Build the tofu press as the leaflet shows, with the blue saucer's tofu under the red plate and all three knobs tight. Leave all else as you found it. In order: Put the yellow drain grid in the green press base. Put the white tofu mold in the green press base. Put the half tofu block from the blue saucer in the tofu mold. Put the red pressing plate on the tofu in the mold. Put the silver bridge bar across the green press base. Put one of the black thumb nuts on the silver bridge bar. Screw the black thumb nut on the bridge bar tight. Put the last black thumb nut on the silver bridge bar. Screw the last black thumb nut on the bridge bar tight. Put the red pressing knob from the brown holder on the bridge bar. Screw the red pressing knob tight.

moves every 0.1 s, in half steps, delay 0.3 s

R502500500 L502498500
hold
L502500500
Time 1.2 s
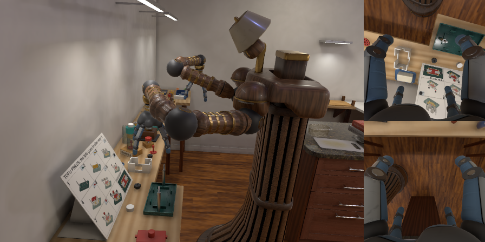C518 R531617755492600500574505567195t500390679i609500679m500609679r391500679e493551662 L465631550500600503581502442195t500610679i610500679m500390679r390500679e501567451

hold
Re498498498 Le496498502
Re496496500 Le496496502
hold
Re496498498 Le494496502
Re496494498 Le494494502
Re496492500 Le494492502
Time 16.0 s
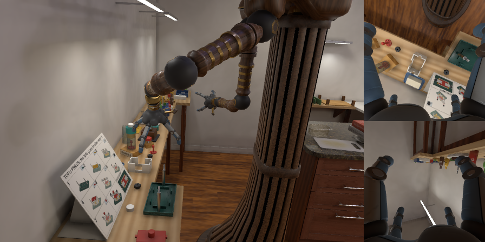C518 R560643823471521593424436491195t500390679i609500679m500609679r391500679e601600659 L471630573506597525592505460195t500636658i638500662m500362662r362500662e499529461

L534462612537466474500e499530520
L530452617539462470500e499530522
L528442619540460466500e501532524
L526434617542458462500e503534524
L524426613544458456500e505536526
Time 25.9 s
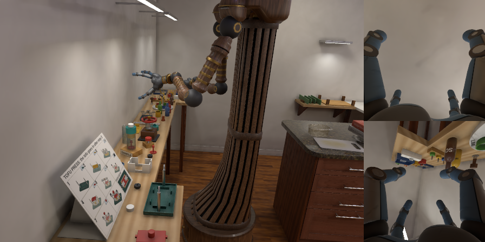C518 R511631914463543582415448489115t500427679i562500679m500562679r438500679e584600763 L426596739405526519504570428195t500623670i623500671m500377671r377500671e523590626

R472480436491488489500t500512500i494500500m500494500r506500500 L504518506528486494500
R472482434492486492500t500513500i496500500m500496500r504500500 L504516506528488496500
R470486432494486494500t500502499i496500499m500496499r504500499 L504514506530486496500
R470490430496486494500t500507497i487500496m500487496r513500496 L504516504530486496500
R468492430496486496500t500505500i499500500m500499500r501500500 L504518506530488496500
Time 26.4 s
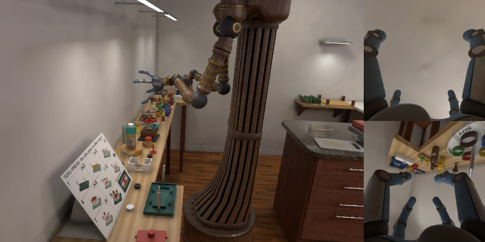C518 R504625898462555574411456487083t500446679i548500679m500548679r452500679e589600761 L426601742405527515517586452195t500623670i623500671m500377671r377500671e530594634

R468494432496486496500t500507499i494500498m500494498r506500498 L504516506530488496500
R470494432496484496500t500498502i506500502m500506502r494500502 L504516506530486496500
R470494430496484496500t500500501i503500501m500503501r497500501 L504516506530486498500e495498518
R470494430498486496500i505500501m500505501r495500501 L504516506530486498500e493496516
R470496430498486498500e517496491 L502516504530486498500e493496516
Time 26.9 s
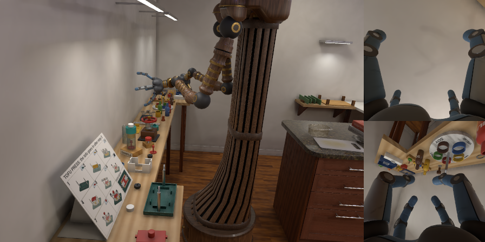C518 R494623878455560566411460476072t500452679i543500678m500543678r457500678e597598758 L427606744404528510526595485195t500623670i623500671m500377671r377500671e535596641

R470498430496484500500t500501500e515496491 L502518504530486498500e491496516
R472498432496484500500 L500520504528486498500
R472496432498484498500 L496526502526486495500
R472496432498484498500 L492532502526486493500
R470494432496486498500 L488536499524484493500
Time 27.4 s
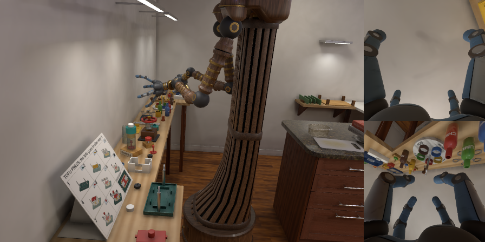C518 R486623861449562559414461466074t500453679i546500679m500546679r454500679e603597756 L426611746404527505528595514195t500623670i623500671m500377671r377500671e533595645

R470492432496486498500 L486540497522482493500
R472488432494484496500 L484544493522484493500
R474486432494484496500 L483548485524486493500
R474486436494486496500 L481558475529490492500
R477486445494488496500 L480566461533492492500
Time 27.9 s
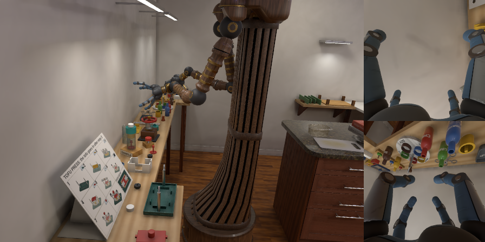C518 R477622842443566549418463456073t500453679i546500679m500546679r454500679e606596756 L422622746405532497529587540195t500623670i623500671m500377671r377500671e528592651

R481486453494488496500 L481566455532496494500e528512474
R484488461496490498500 L483562453530500496500e532514472
R490490473496494498500 L486546463522502497500
R495494482 L493530476514502499500
R499496490498498500500 L497514488506500498500
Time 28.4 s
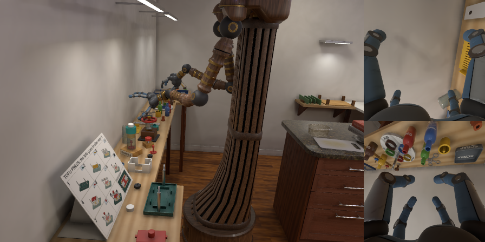C518 R471619828441570540422464448073t500453679i546500679m500546679r454500679e604597758 L416640736408538501530570565195t500623670i623500671m500377671r377500671e534595647

L500504494
L502498498500500500500
hold
hold
hold
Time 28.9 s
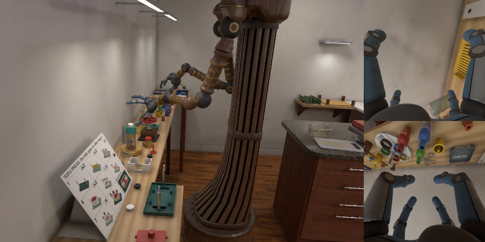C518 R470618826441571538423463448073t500453679i546500679m500546679r454500679e603597758 L415645733408539504531565569195t500623670i623500671m500377671r377500671e537596645

hold
R504496496
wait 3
L500506498
L498516500
L498530500
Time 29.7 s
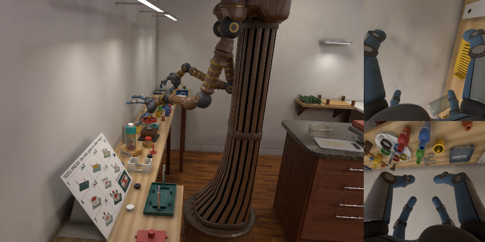C518 R470618826441571538423463448073t500453679i546500679m500546679r454500679e603597758 L415645733408539504531565569195t500623670i623500671m500377671r377500671e537596645

L496542498
L494548500
L494548500
L496542500
L498530498
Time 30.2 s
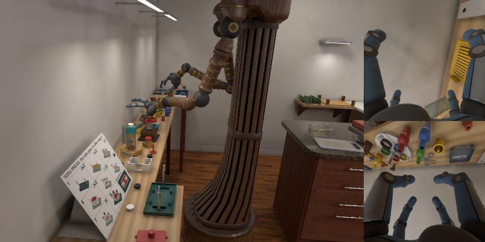C518 R470618826441571538423463448073t500453679i546500679m500546679r454500679e603597758 L413654734408539504530565569195t500623670i623500671m500377671r377500671e532594648

L500518498
L502510498
L500502498500502500500
hold
hold
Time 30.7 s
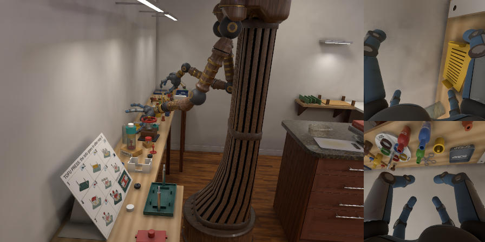C518 R470618826441571538423463448073t500453679i546500679m500546679r454500679e603597758 L412662734408539504531565569195t500623670i623500671m500377671r377500671e528593650

Lt500496503i496500502m500504502r504500502
Lt500491507i491500506m500509506r509500506
Lt500488508i488500508m500512508r512500508
Lt500489505i488500506m500512506r512500506
Lt500491502i494500503m500506503r506500503
Lt500501499i494500501m500506501r501500501
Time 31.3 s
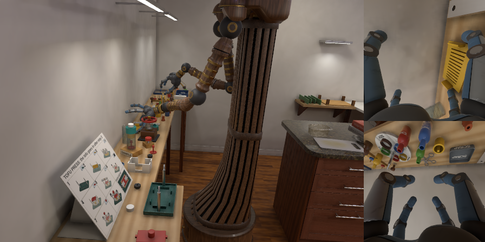C518 R470618826441571538423463448073t500453679i546500679m500546679r454500679e603597758 L412662734408539505531565569195t500617675i618500674m500382674r382500674e528593650

Lt500506497i497500501m500502501r501501500
Lt500501499i491500503m500509503r510501503
Lt500493502i484500505m500516505r518501505
Lt500488504i480500505m500520505r520500506
Lr516503504
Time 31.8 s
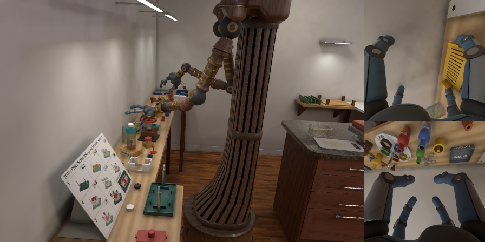C518 R470618826441571538423463448073t500453679i546500679m500546679r454500679e603597758 L412662734408539505531565569195t500614676i607500679m500393679r389500678e528593650

Lt500484506i487500500m500513500r517507503
Lt500487505i494500498m500507498r514510502
Lt500490504i501500498m500499498r509512501
Lt500494502i509500498m500491498r506512501
Lt500496501i513500498m500487498r503510501
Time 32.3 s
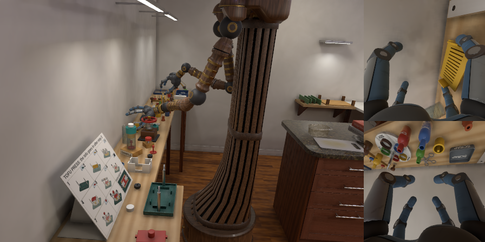C518 R470618826441571538423463448073t500453679i546500679m500546679r454500679e603597758 L412662734408539505531565569171t500609679i581500684m500418684r398493680e528593650

Lt500497501i511500498m500489498r503507501
Lt500498501i509500498m500491498r504505501e508502506
Li506500499r504504501
Lt500498501i505500499m500496499r503503501e514504509
L504490498m500497499
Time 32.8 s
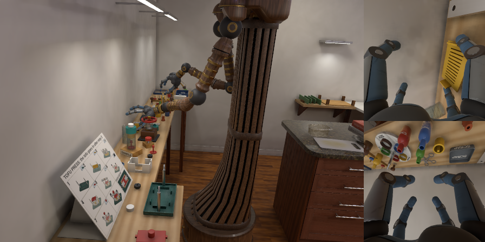C518 R470618826441571538423463448073t500453679i546500679m500546679r454500679e603597758 L412662734408539505531565569186t500611678i595500681m500405681r393498678e529593650

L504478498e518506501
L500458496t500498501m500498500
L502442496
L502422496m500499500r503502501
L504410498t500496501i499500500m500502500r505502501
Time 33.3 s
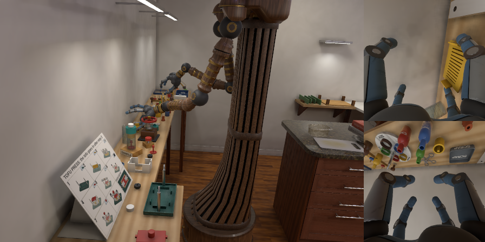C518 R470618826441571538423463448073t500453679i546500679m500546679r454500679e603597758 L412659734408539505531565569193t500612678i600500680m500400679r392498678e534595651

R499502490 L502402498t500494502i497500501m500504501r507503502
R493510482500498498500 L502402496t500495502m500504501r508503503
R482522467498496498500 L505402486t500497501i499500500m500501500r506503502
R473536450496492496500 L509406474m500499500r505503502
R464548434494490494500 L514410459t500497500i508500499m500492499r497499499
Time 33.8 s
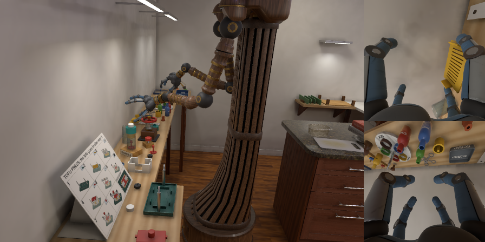C518 R469619824441571537423463448073t500453679i546500679m500546679r454500679e603597758 L413636734408540505532565569191t500612678i599500680m500401680r393498678e541597648

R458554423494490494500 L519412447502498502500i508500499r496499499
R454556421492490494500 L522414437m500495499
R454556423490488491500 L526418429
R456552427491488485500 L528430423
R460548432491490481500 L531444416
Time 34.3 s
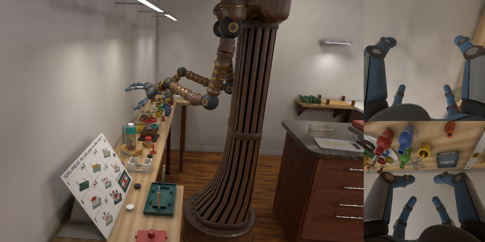C518 R460631808442576530425465443073t500453679i546500679m500546679r454500679e598598759 L416611724408540505532564570191t500606679i605500679m500395679r395500679e554600646

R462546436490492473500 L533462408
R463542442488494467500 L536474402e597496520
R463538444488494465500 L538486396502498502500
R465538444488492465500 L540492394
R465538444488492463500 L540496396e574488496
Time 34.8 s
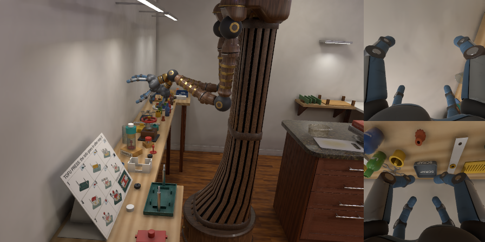C518 R447648788457589517424475440073t500453679i546500679m500546679r454500679e579601761 L425595699408539505532565570192t500606679i606500679m500395679r394500679e577600649

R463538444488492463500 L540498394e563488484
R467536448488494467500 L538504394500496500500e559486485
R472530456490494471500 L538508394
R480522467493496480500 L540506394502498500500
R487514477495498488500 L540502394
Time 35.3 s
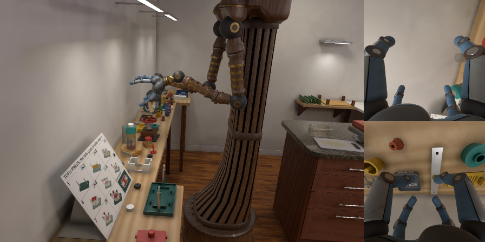C518 R439658774485599505423492436073t500453679i546500679m500546679r454500679e550598761 L434594674408539505531564570192t500606679i606500679m500395679r394500679e598596648

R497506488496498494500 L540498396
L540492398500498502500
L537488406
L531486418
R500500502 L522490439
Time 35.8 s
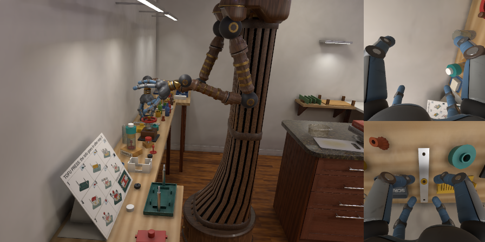C518 R435663767500600500425500434073t500453679i546500679m500546679r454500679e539595761 L444595645408539505530563571192t500606679i606500679m500395679r394500679e612592643

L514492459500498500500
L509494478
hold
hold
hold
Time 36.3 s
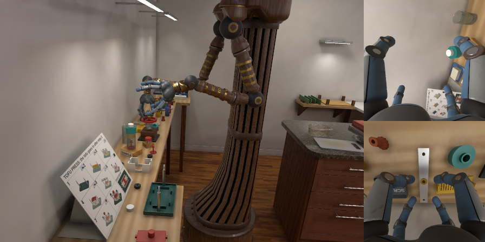C518 R435663768500600500425500434073t500453679i546500679m500546679r454500679e539595761 L450592627408538505530563572192t500606679i606500679m500395679r394500679e616590639

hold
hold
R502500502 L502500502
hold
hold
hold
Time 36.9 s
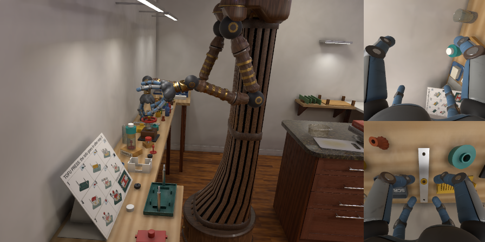C518 R435663768500600500425500434073t500453679i546500679m500546679r454500679e539595761 L451592627408538504529563572192t500606679i606500679m500395679r394500679e616590639

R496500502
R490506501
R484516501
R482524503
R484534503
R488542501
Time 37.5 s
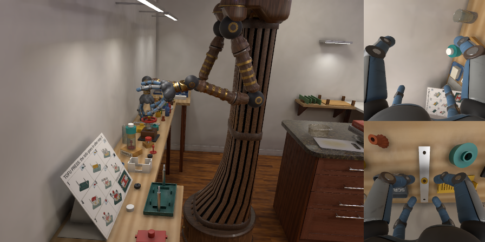C518 R433665768500600500425500434073t500453679i546500679m500546679r454500679e537594761 L451592627408538504529563572192t500606679i606500679m500395679r394500679e616590639

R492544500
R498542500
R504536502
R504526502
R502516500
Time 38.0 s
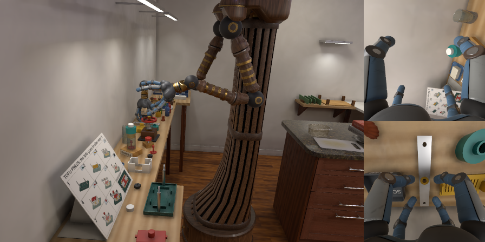C518 R429676769500600500425500434073t500453679i546500679m500546679r454500679e532593761 L451592627408538504529563572192t500606679i606500679m500395679r394500679e616590639

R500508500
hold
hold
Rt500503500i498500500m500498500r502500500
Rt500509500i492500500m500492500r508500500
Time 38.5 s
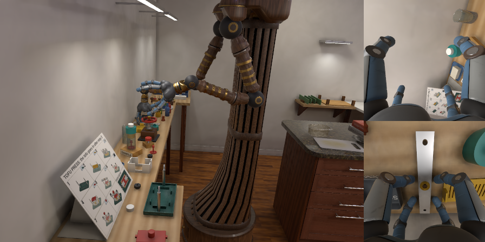C518 R429681769500600500424500434073t500453679i546500679m500546679r454500679e532592761 L451592627408538504529563572192t500606679i606500679m500395679r394500679e616590639

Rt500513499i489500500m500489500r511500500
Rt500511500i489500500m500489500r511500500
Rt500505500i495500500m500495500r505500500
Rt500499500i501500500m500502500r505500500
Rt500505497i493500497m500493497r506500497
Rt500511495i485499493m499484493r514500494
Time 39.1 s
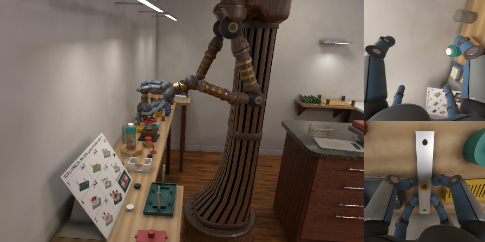C518 R429681769500600500425500434052t500465679i537500679m500537679r464500679e532593761 L451592627408538504529563572192t500606679i606500679m500395679r394500679e616590639

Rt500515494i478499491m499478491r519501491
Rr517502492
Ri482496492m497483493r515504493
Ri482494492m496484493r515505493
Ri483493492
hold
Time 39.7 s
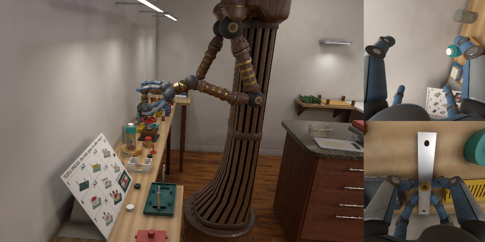C518 R429682769500600500425500434043t500469678i533504678m503532677r469497677e532593761 L451592627408538504529563572192t500606679i606500679m500395679r394500679e616590639

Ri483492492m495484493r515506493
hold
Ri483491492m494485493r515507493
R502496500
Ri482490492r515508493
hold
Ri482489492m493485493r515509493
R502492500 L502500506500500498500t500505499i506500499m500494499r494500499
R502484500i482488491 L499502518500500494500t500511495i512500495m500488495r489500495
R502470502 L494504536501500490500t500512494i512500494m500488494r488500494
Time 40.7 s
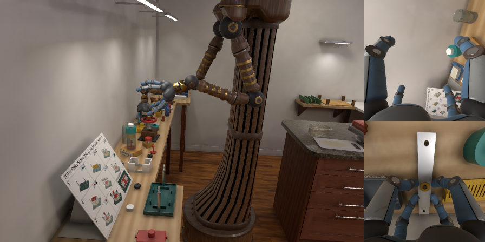C518 R429681769500600500424500434044t500469678i533503678m503532677r469498677e532593761 L451592627408538504529563572192t500606679i606500679m500395679r394500679e616590639

R504454504500500502500 L491508556501500484500m500492496
R510442509502502508500i482487491m491485493r515510493 L488508573501502478500r496500498
R517436517505506514500 L483508589503504476500
R523434523507508520500 L482504599507504476500
R526438530506508528500 L482500601509506480500
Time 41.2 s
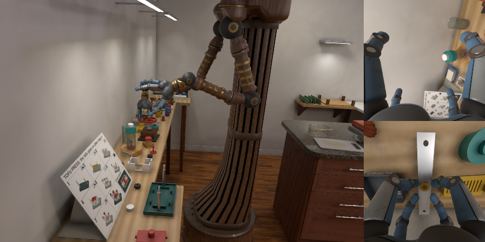C518 R430672770496600501424498435044t500468678i533502678m503532677r469498677e536594761 L448595639413549505537559572195t500619673i619500673m500381674r381500673e608593642

R530442536506510532500 L482496601513508485500
R532442538508512535500t501513494m490485493r514511493 L482492601517510489500
R532442538508512535500 L482490601516510493500
R532444536506512534500 L480492601514508497500
R532444536504510534500 L480496601
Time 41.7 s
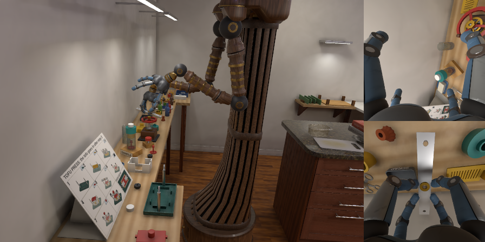C518 R436655779470595509421481441044t500468678i533502678m503532677r469498677e560600761 L443595667423562515550544575195t500620673i619500673m500381673r381500673e590599642

R532444538504510536500t501513494m489485493r514512493 L482500601504502502500
R534442538504510536500 L484504603500500504500
R534440538504510532500 L484508603498500506500
R536434542505512526500t501513494m488485493 L484514599494498506500
R537428546503512520500 L485524593492496506500
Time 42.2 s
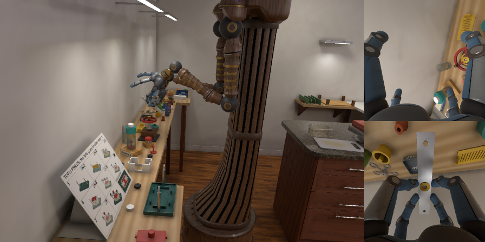C518 R443640789442580517426458448044t500468678i533502678m503532677r469498677e585600760 L437595696423561521552540576195t500620673i619500673m500381673r381500673e575600643

R537422550501514516500 L485536589490494505500
R539418554499516510500 L485550583490494505500
R541414554500516508500t501513494m487485493 L488562577488494503500
R541412554500516508500 L490570570486494501500
R539418550500516506500 L493576560488494501500
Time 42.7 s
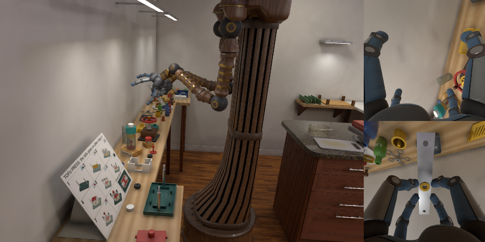C518 R452619803432568526429445456044t500468678i533502678m503532677r469498677e598598759 L432603722420558512546549574195t500620673i619500673m500381673r381500673e559600647

R536428544500514504500 L495584548490496501500
R528442534502512504500 L496592532494498502500
R519460521502508504500 L499596516496500500500
R511476511t501513493 L502594504
Rt501513493 L504584498
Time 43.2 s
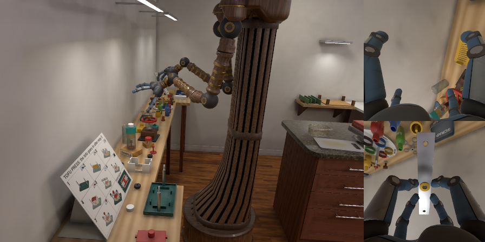C518 R462599817432565535427441466044t500468678i533502678m502532677r469498677e598598758 L429625737418557500540558571195t500620673i619500673m500381673r381500673e547598653

Rt501513494 L504566494
Rt501513494 L502544494
Rt501513494 L502524496
Rt501513494
Rt501513494
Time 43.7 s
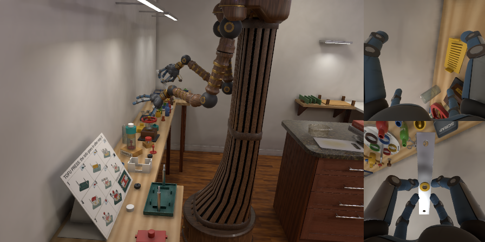C518 R463597819432564536426441467044t500468678i533502678m502532677r469498677e597598758 L429646738418557500541558570195t500620673i619500673m500381673r381500673e547598653

Rt501513494
Rt501513494
Rt501513494
Rt501513494
R504498496t502513494 L502498496
Rt502513494
R502496496t502513494 L502496496
Rt502513494
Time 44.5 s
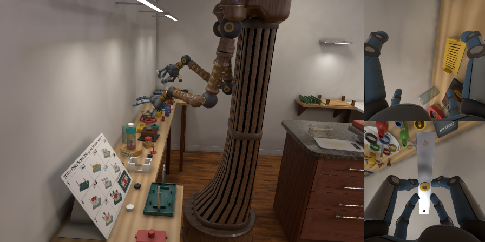C518 R463597819432564536426441467044t500468678i533502678m502532677r469498677e597598758 L429647738418558500541558570195t500620673i619500673m500381673r381500673e547598653

R502496496t502513494
Rt502513494 L500500498
Rt502513494 L496508498
Rt502513494 L490516497
Rt502513494 L482530499
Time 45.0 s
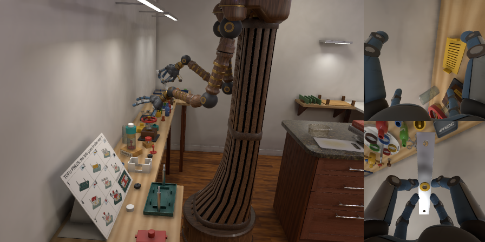C518 R463597818432564536426441467044t500468678i533502678m502532677r469498677e597598758 L429647738418558500541558570195t500620673i619500673m500381673r381500673e547598653

Rt502513494 L474542499
Rt502513494 L470550498
Rt502513494 L468548498
Rt502513494 L474540497
Rt502513494 L482528497
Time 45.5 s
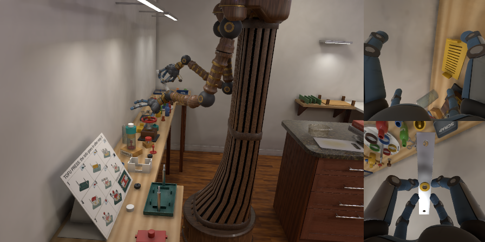C518 R463597819432564536426441467044t500468678i533502678m502532677r469498677e597598758 L421658738418557500541558570195t500620673i619500673m500381673r381500673e541596656

Rt502513494 L492518500
Rt502513494 L496508498
Rt502513494
Rt502513494 L502498498
Rt502513494
